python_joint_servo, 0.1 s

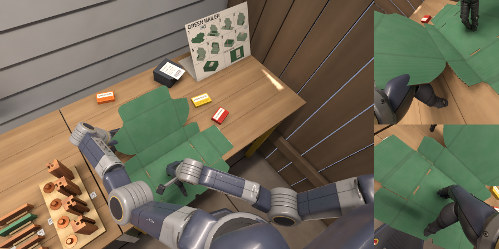R joints -70 39 18 55 -23 -77 39, 340 231 35, -30 -10 -95, 90 30 -31, 96, tips 15 -12 123, 21 106 124, 4 105 126, -13 107 122, -28 104 102. L joints 42 58 -41 22 67 -82 -104, 539 415 35, -3 8 -100, -33 94 8, 82, tips 15 2 124, 21 -95 126, 4 -96 125, -12 -96 122, -28 -97 106. Torso joints 682. Base. Camera 125 315 896, 47 -20 -86, -28 -96 7
right.servo_j([-1.226, 0.681, 0.307, 0.951, -0.394, -1.349, 0.679])
right.gripper.move(0.096)
right.move_thumb(0.015, -0.012, 0.123)
right.move_index(0.021, 0.106, 0.124)
right.move_middle(0.004, 0.105, 0.126)
right.move_ring(-0.013, 0.107, 0.122)
right.move_little(-0.028, 0.104, 0.102)
left.servo_j([0.732, 1.013, -0.709, 0.383, 1.167, -1.434, -1.820])
left.gripper.move(0.082)
left.move_thumb(0.015, 0.002, 0.124)
left.move_index(0.021, -0.095, 0.126)
left.move_middle(0.004, -0.096, 0.125)
left.move_ring(-0.012, -0.096, 0.122)
left.move_little(-0.028, -0.097, 0.106)
torso.move(0.682)
base.move(0.000, 0.000, 0.000)

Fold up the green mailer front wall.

right.servo_j([-1.214, 0.689, 0.316, 0.917, -0.379, -1.345, 0.664])
right.move_middle(0.005, 0.121, 0.123)
left.servo_j([0.734, 1.008, -0.709, 0.389, 1.165, -1.425, -1.821])
left.gripper.move(0.083)
left.move_thumb(0.015, 0.003, 0.125)
left.move_index(0.021, -0.096, 0.126)
left.move_little(-0.028, -0.097, 0.107)
